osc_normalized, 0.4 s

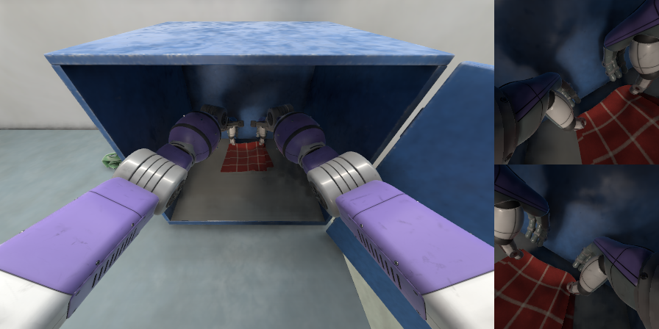R 766 -58 875, 13 13 -98, 99 7 14, 34, tips 15 22 124, 21 71 125, 4 71 125, -13 71 122. L 766 56 874, 13 -13 -98, -99 8 -14, 34, tips 15 -22 124, 21 -71 125, 4 -71 125, -12 -71 122. Base. Head 0 45. Camera 171 0 1306, 71 0 -71, 0 -100 0

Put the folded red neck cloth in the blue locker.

[-0.008, 0.003, 0.085, 0.000, 0.000, 0.000, 0.30, 0.000, 0.000, 0.000, 0.000, 0.000, 0.000, 0.000, 0.000, 0.000, 0.000, 0.000, 0.000, -0.010, 0.000, 0.088, 0.000, 0.000, 0.000, 0.30, 0.000, 0.000, 0.000, 0.000, 0.000, 0.000, 0.000, 0.000, 0.000, 0.000, 0.000, 0.000, 0.000, 0.000, 0.000, 0.000, 0.000]
